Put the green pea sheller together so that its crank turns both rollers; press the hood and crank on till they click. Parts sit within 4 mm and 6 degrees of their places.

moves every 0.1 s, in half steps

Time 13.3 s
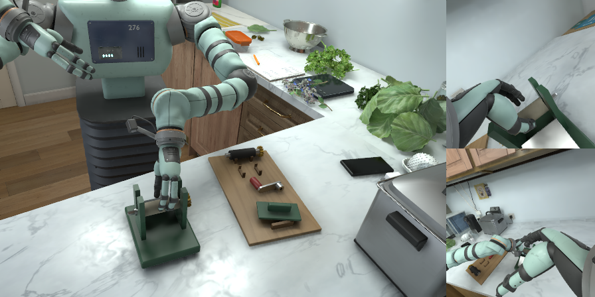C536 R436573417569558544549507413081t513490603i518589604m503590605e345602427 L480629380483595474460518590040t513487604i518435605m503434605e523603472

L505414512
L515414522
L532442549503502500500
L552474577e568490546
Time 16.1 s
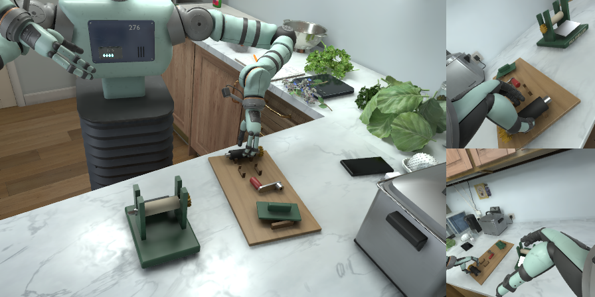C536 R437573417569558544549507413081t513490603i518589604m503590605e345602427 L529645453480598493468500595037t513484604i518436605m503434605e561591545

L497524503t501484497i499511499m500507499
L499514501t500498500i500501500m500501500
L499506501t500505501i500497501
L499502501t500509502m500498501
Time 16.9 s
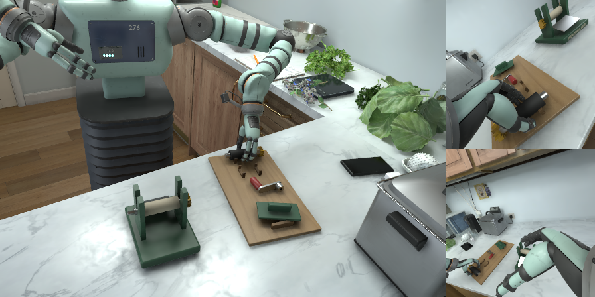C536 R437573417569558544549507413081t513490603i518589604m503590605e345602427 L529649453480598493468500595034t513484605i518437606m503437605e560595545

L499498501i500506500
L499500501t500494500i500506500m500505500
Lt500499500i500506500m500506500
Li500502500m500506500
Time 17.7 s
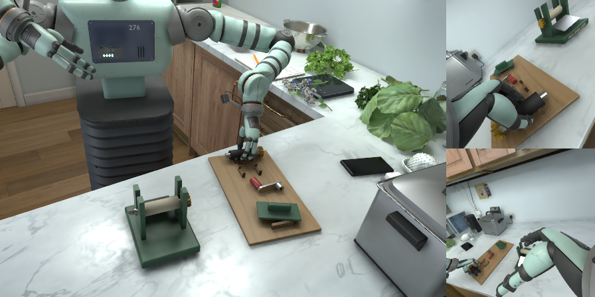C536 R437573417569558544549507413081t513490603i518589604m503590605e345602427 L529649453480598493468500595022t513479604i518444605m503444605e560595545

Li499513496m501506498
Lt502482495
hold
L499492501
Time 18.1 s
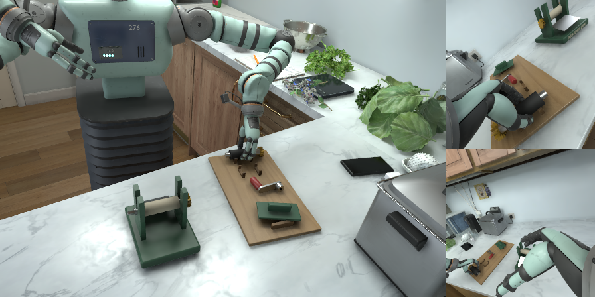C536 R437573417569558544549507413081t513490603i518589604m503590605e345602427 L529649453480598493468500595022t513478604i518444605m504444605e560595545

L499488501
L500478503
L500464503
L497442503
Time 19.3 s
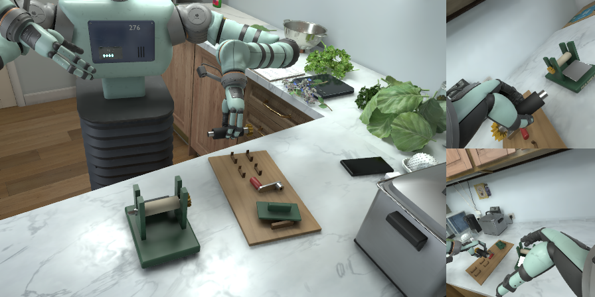C536 R437573416569558544549507413081t513490603i518589604m503590605e345602427 L513617428490597476466519592022t513479604i518444605m504444605e559593519

L435472418478496491500
L435474415478496488500
L437478414479496489500
L437484414479496489500
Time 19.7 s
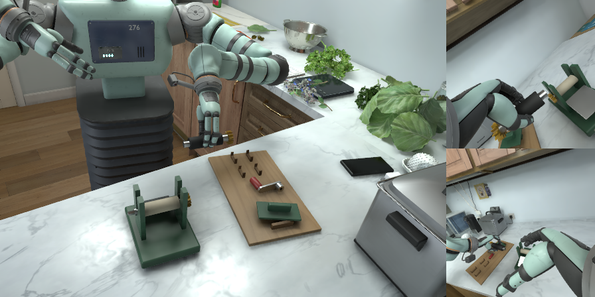C536 R436573417569558544549507413081t513490603i518589604m503590605e345601427 L499612409499592462466535587022t513479604i518444605m504444605e548599496

L437490414479496489500
L437496414483498491500
L439502417486498494500
L448512426490498495500
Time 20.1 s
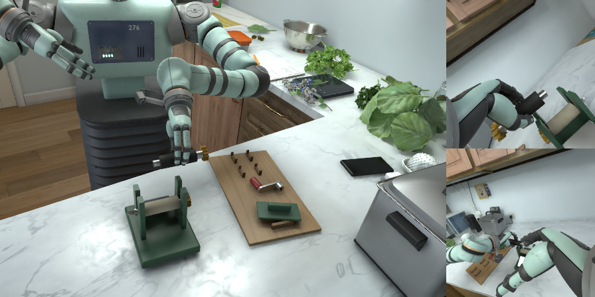C536 R436573416569558544549507413081t513490603i518589604m503590605e345601427 L486612389505588452467547582022t513479604i518444605m504444605e533603479

L457520439493500498500
L472522458
L485518475497500500500
L496512490
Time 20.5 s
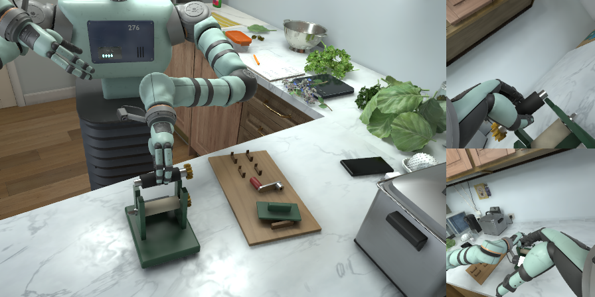C536 R436573416569558544549507413081t513490603i518589604m503590605e345601427 L480616380506587450467549581022t513479604i518444605m504444605e523604473

hold
L501498504
Lt503481495
hold
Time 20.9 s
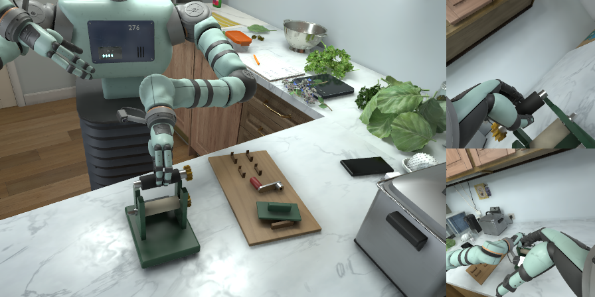C536 R436573417569558544549507413081t513490603i518589604m503590605e345602427 L480617380506586450467549581022t513479605i518444605m504444605e523604472

hold
L503498503
hold
L504496504
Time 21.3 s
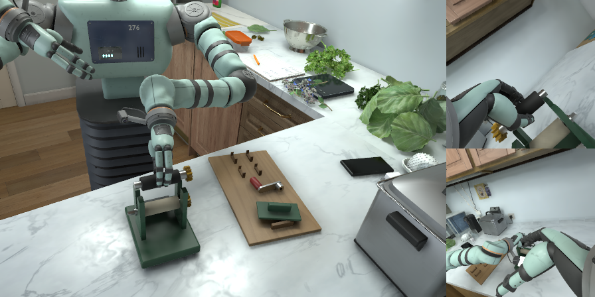C536 R436573417569558544549507413081t513490603i518589604m503590605e345602427 L480617380506586450467549581021t514479605i518444605m504444605e523604473

hold
hold
hold
L501496501513500499500e496482490
L501498501523500501500
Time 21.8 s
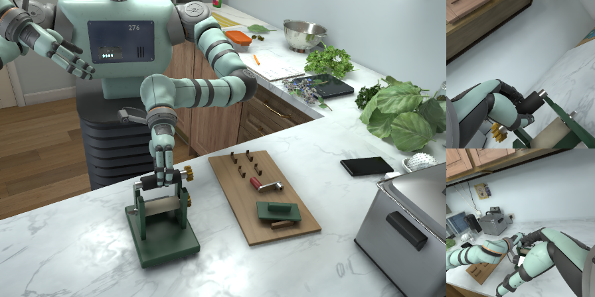C536 R436573417569558544549507413081t513490603i518589604m503590605e345602427 L481617380506588454467546583021t514479605i518444605m504445605e523603472

L500504503517500501500
L498510504
L500512503
L500508503
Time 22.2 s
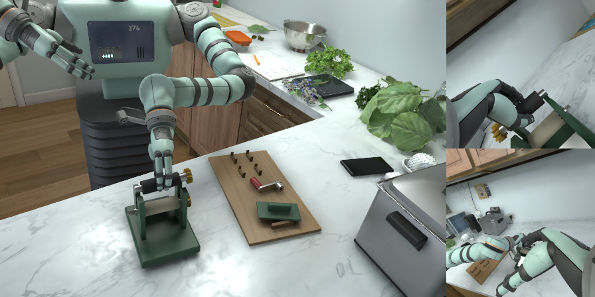C536 R436573416569558544549507413081t513490603i518589604m503590605e345602427 L480620380506592460467539586021t514479605i518444605m504445605e522602471

L500506503499500501500
L500506503498500504500
L500510503497500506500
L501512504495500507500
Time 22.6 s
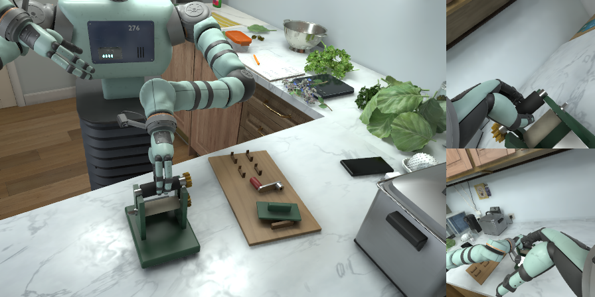C536 R436573417569558544549507413081t513490603i518589604m503590605e345602427 L480622380504591459466539585021t514479605i518444605m504445605e522604472

L501514504495500507500
L503516503497500506500t501482494m499505498
L501514504
L501512504
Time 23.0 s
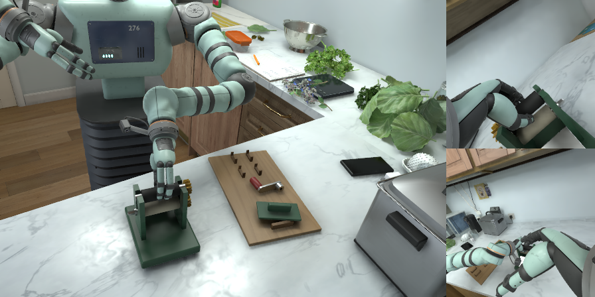C536 R436573417569558544549507413081t513490603i518589604m503590605e345602427 L480626380500590457464540584021t514479605i518444605m503445605e523607473

L500510503
L500506503
L501502504
hold
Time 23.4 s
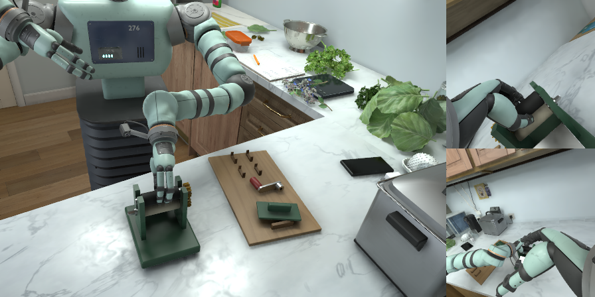C536 R436573417569558544549507413081t513490603i518589604m503590605e345602427 L480629380500590457464540584021t513478604i517444605m503445605e522608474

hold
Lt501486497i500509498m501504499
L500498503t500495499i500503499m500501499
Lt500501500i500499500m500499500
Lt500501500i500499500
Lt500502500i500499500m500498500
L501494501t500502500i500498500m500498500
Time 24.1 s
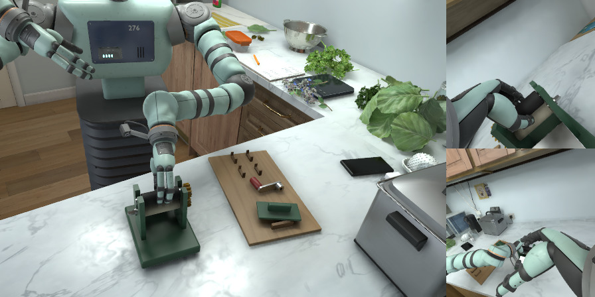C536 R436573417569558544549507413081t513490603i518589604m503590605e345602427 L480629380500590457464540584025t513480605i518442606m503443605e522608474

L501482501t500506500i500494500m500494500e503486497
L501466504t500505500e503478494
L501446504
L504432504m501498500
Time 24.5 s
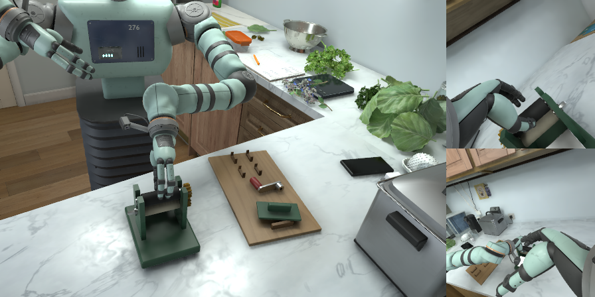C536 R436573417569558544549507413081t513490603i518589604m503590605e345601427 L480622380500590457464540584036t513485605i518436606m503437605e523604473

L531436510503504503500
L562450516504506504500t500499500
L586474522505510506500e565478541
L601496526508514509500e572482554
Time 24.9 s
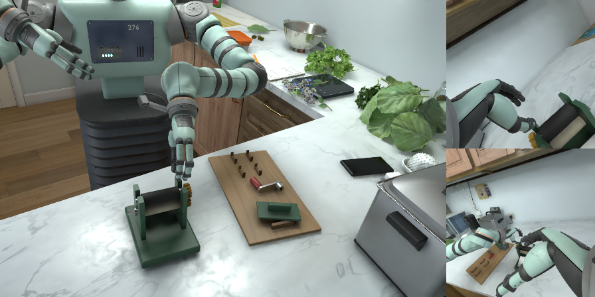C536 R436573416569557544549507413081t513490603i518589604m503590605e345602427 L492612383496592460467537587036t513485605i518436606m504436605e532599477

L607506527512516510500
L605510525512520510500
L602512525514520512500
L602516525515520510500
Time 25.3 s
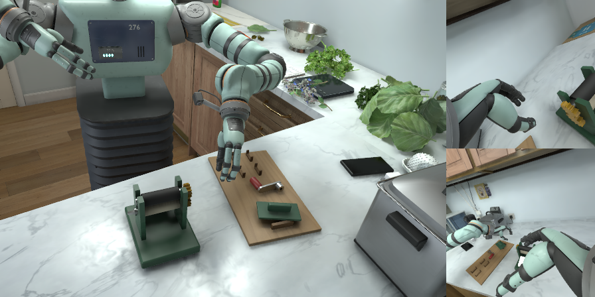C536 R436573417569558544549507413081t513490603i518589604m503590605e345602427 L514615389483594470478526594036t513485605i518436606m504436605e546596490

L601522524515520508500
L598528524515518508500
L595536523515518508500
L587544523512516508500
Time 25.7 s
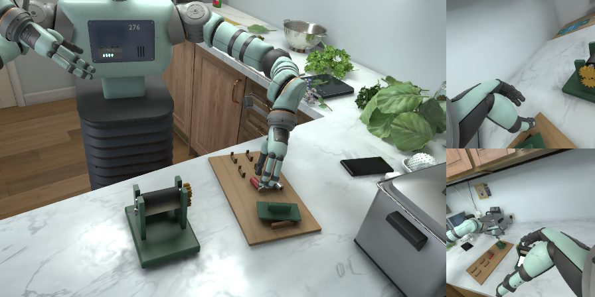C536 R436573417569558544549507413081t513490603i518589604m503590605e345601427 L536622394474595484490513599036t513485605i518436606m504436605e550595496

L570548520511514506500
L552550515508510503500
L534540510
L518526505501502499500
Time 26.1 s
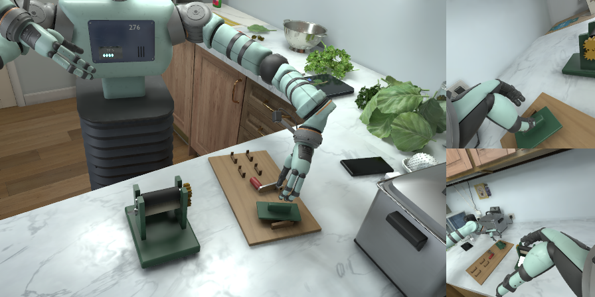C536 R437573417569558544549507413081t513490603i518589604m503590605e345601427 L548633397469595492497507600036t513485605i518436606m504436605e548599495

L507512505
hold
hold
hold
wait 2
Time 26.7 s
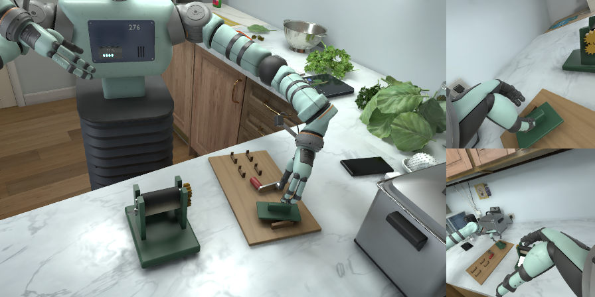C536 R436573417569558544549507413081t513490603i518589604m503590605e345601427 L549635397470595493498507600036t513485605i518436606m504436605e548600495

L496496501
hold
hold
hold
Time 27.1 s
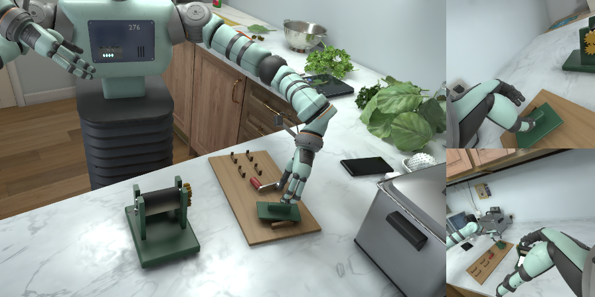C536 R436573417569558544549507413081t513490603i518589604m503590605e345601427 L549635397470595493498507600036t513485605i518436606m504436605e548600495

L500516503t499495500i500506500m500505500
L500536503
L498540504t500495500i500506500m500505500
L498534504501500501500t500499500i500502500m500501500
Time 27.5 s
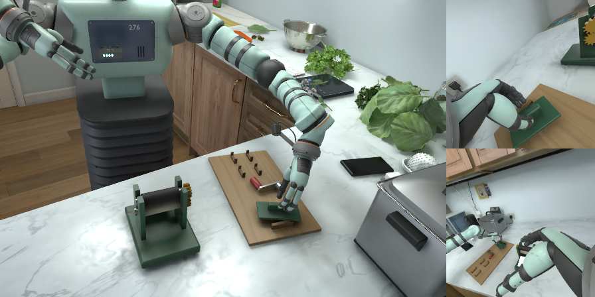C536 R436573417569558544549507413081t513490603i518589604m503590605e345601427 L549642397469595493498507600026t513480605i518442606m504441605e547603495

L499524501t501492498i500507498m500503499
L499514501t500499500i500502500m500502500
L498506504t500495499i500504499
Lt501489497i500507498m500504499
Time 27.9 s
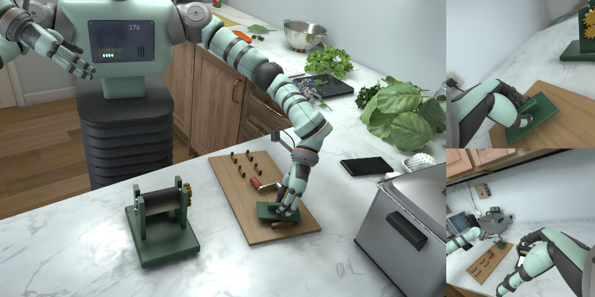C536 R436573417569558544549507413081t513490603i518589604m503590605e345601427 L549646397469595493498506600019t513476604i518446605m504443605e545605494

Lt500499500i500501500m500501500
L499496501t500503501i500497501
Lt499506502i500495501
Lt500501501i500500501m500502500
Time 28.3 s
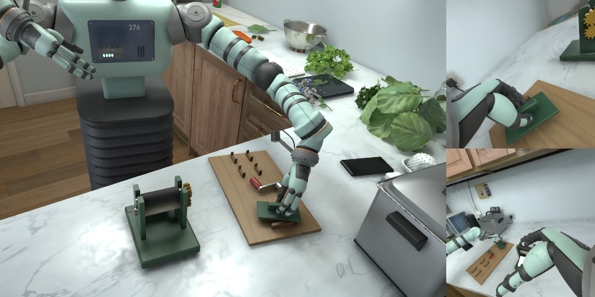C536 R436573417569558544549507413081t513490603i518589604m503590605e345601427 L549646397469595493498506600020t513477604i518445605m504444605e545605494

Lt500496500i500504500m500504500
L500498503t500494500i500505500m500504500
Lt500495500i500506500m500504500
Lt500498500i500505500m500504500
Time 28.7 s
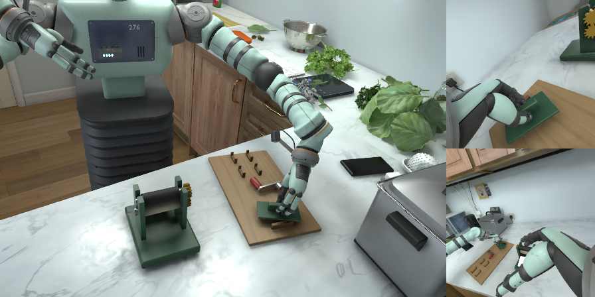C536 R436573417569558544549507413081t513490603i518589604m503590605e345601427 L549646397469595493498506600012t513473605i518449606m504448605e545605494

Li500502499m499500500
L497498503t500494498i500504498m500501499
Lt501488496i500506497m500502498
Lt501486495i499507497
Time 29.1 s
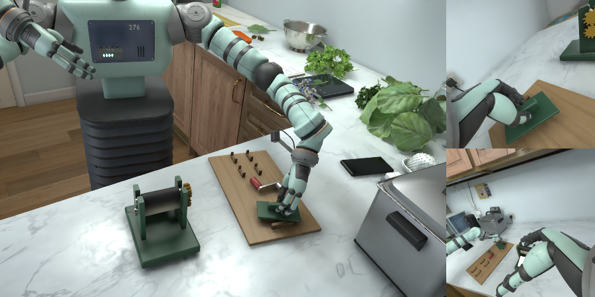C536 R436573417569558544549507413081t513490603i518589604m503590605e345601427 L549646397469595493498506600010t513472604i518450605m503449605e545605494

Lt501488496m500503499
Li499508497m500504499
hold
hold
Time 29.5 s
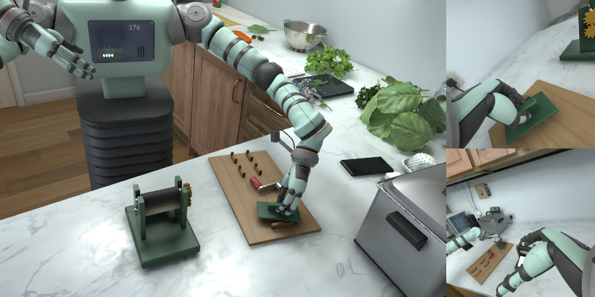C536 R436573417569558544549507413081t513490603i518589604m503590605e345601427 L549646397469595493498506600009t513471604i517449605m503449605e545605494

L500494503
L500488503
L499478501
L497464503
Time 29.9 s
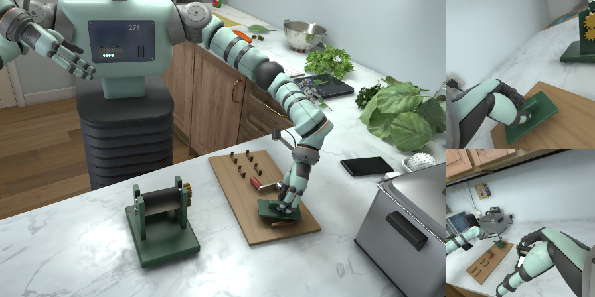C536 R437573417569558544549507413081t513490603i518589604m503590605e345601427 L549643397469595493498506600009t513471604i517449605m503449605e546604494

L497442503
L496424501499498499500
L483412499500496500500
L465408494500492500500
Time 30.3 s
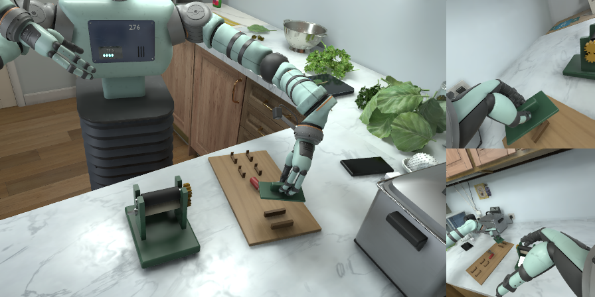C536 R437573417569558544549507413081t513490603i518589604m503590605e345601427 L547627397469595492495507600009t513471604i517449605m503449605e548598495

L440420488500488500500
L417436484500484500500
L406448481500480500500
L402456479500480503500
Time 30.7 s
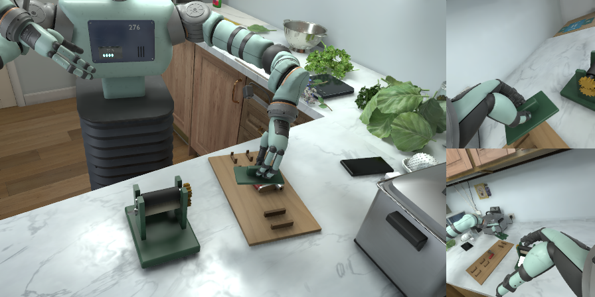C536 R436573417569558544549507413081t513490603i518589604m503590605e345601427 L529614392471595489482506598009t513471604i517449605m503449605e548590493

L399464479500480503500
L398468478500480500500
L396474479500480500500
L396480479500480503500
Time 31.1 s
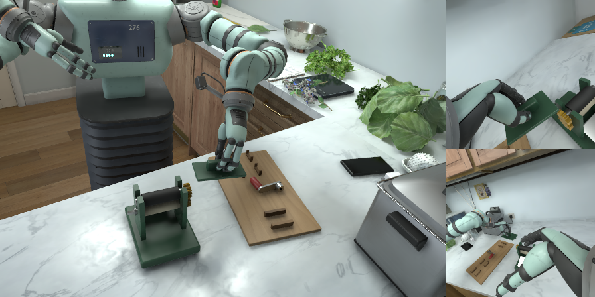C536 R436573417569558544549507413081t513490603i518589604m503590605e345601427 L507609387473595484467506594009t513471604i517449605m503449605e542586484

L395488478500482503500
L399498479500486500500
L410508482500492500500e446496457
L427516486500496500500e453500464
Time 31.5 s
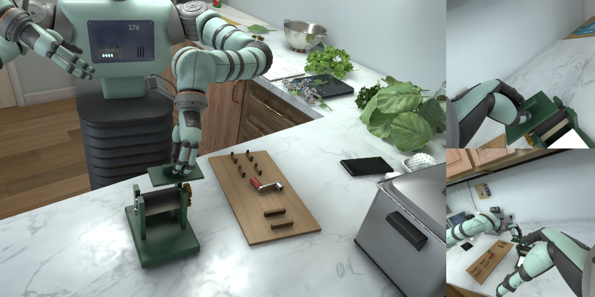C536 R436573417569558544549507413081t513490603i518589604m503590605e345601427 L486610382474595482459506591009t513471604i517449605m503449605e531584473

L451518491
L472516496
L487506501
L497500503
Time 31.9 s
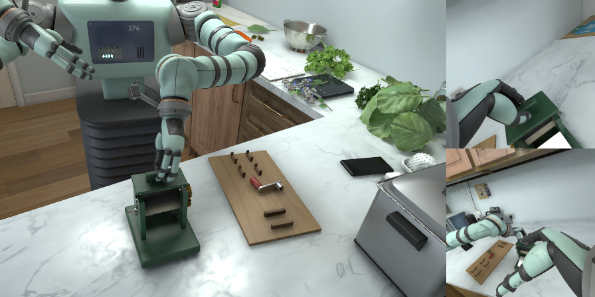C536 R436573416569558544549507413081t513490603i518589604m503590605e345602427 L480613380474595482459506591009t513471604i517449605m503449605e526585470

hold
L501496504
hold
L501502504500496497500
L503508506500494497500
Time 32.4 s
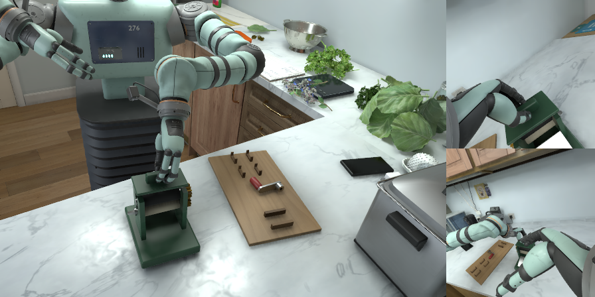C536 R436573417569558544549507413081t513490603i518589604m503590605e345602427 L480614380476595482457506590009t513471604i517449605m503449605e525585469

L503510506500496497500
L501508504
L500508503
L501508501
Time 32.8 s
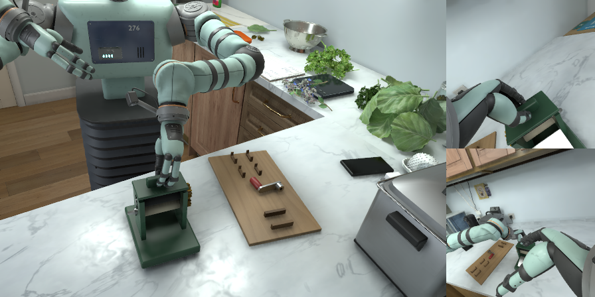C536 R436573417569558544549507413081t513490603i518589604m503590605e345602427 L480617380477596482456506590009t513471604i517449605m503449605e525586469

L503508503
L501510504
L501514504
L500520503
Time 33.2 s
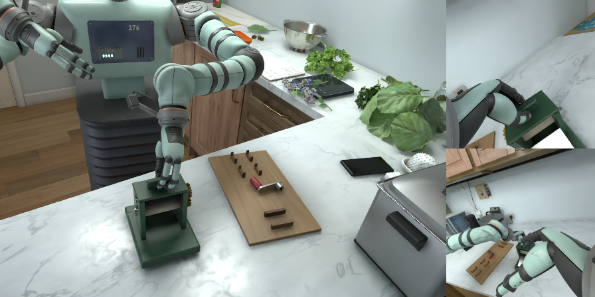C536 R436573417569558544549507413081t513490603i518589604m503590605e345602427 L480618380477595481456507590009t513471604i517450605m503449604e525587470

L500526503
L501530501
L501532501
hold
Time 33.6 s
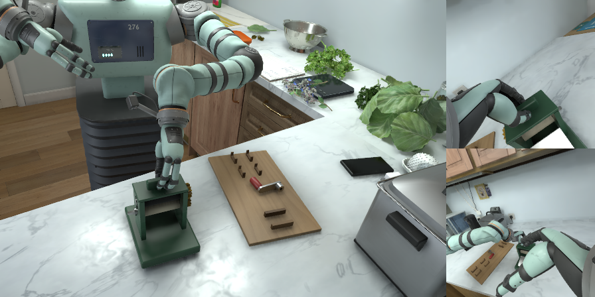C536 R436573417569558544549507413081t513490603i518589604m503590605e345602427 L480619381477595480456508590009t513470604i518449605m504448604e525588470

L501522501
L501510501
L501496501
L501486501
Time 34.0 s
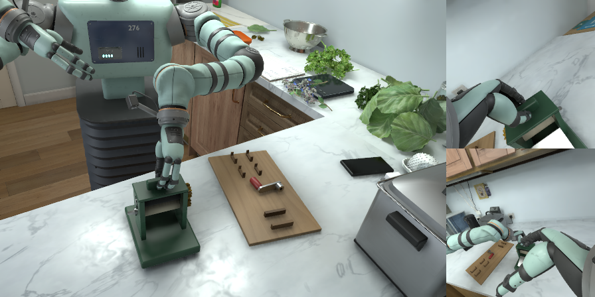C536 R436573416569558544549507413081t513490603i518589604m503590605e345602427 L480618380477596482456506590009t513472604i517450605m503449605e525588470

L500486503
hold
Lt502487496i500506498m500502499
hold
Lt501490497i500505499
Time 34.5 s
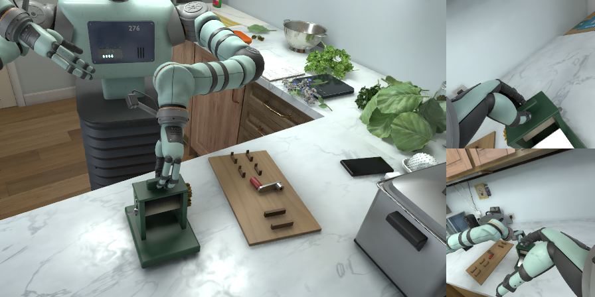C536 R436573416569558544549507413081t513490603i518589604m503590605e345602427 L480618380477596482456506590010t513472604i518450605m503449605e525587470

L501492504t500497499i500502499m500501499
Lt500501500i500500499m501500500
Lt500502500i500499500m500499500
Lt500502500i500498500m500498500
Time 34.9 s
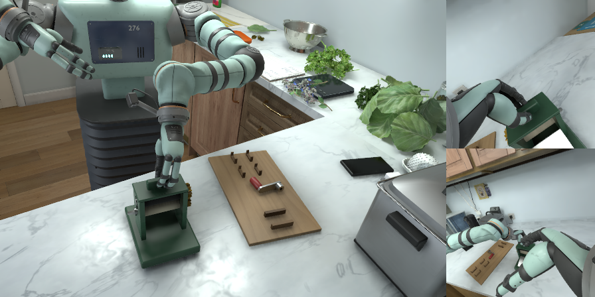C536 R436573417569558544549507413081t513490603i518589604m503590605e345601427 L480617380477595482456506590013t512474604i518448605m503448605e525587470

Lt500502500i500498500m500497500
L500496503t500506500i500495500m500494500
L500488503t500511500i500489500m500489500
L501480504t500513500i500486500m500487500
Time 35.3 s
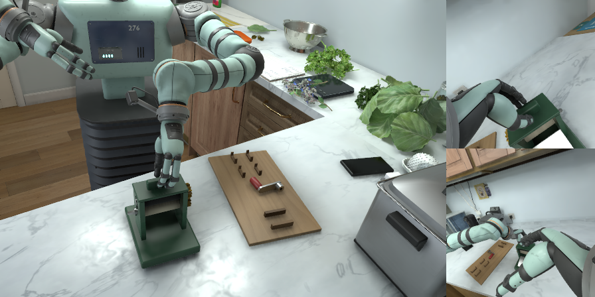C536 R436573417569558544549507413081t513490603i518589604m503590605e345602427 L480616380476595482456506590028t512481605i518441605m503440605e525586469

L501468504
L500462503i500494500
L500466503
L503474503t501501500
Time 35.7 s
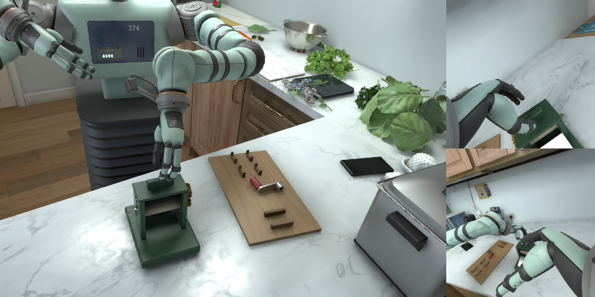C536 R436573417569558544549507413081t513490603i518589604m503590605e345602427 L480609380477596482456506590043t512488604i518433605m503432605e525583469

L503484503
hold
L500496503
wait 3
L501498504
L504498504
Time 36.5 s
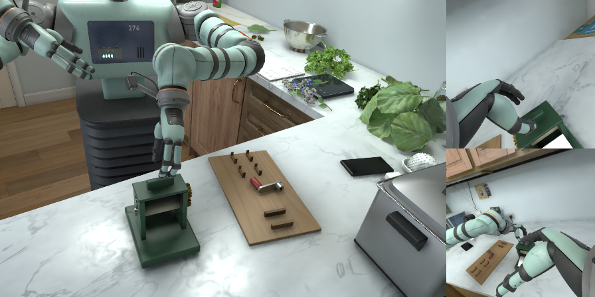C536 R436573417569558544549507413081t513490603i518589604m503590605e345602427 L480608380477596482456506590044t513489604i518433605m503432605e525582469

hold
hold
hold
B500503504
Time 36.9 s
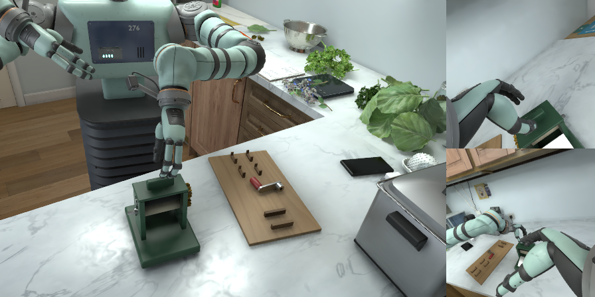C536 R436573417569558544549507413081t513490603i518589604m503590605e345602427 L481608381477596482456506590044t513489604i518433605m503432605e525582469

B501512516
B501525532
B501537548
B501546559
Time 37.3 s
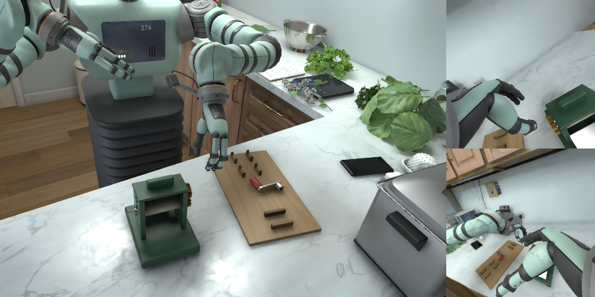C536 R459573422564557552559507419081t513490603i518589604m503590605e365601423 L508608391479596479446506584044t513489604i518433605m503432605e540582482

B500550565
B500551565
B500548561
B501541553
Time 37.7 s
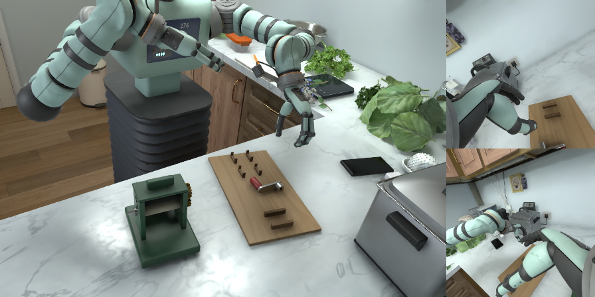C536 R501573440552558562573507432081t513490603i518589604m503590605e405602421 L554608419483595475431506572044t513489604i518433605m503432605e566582513

B501530540
B500518524
hold
hold
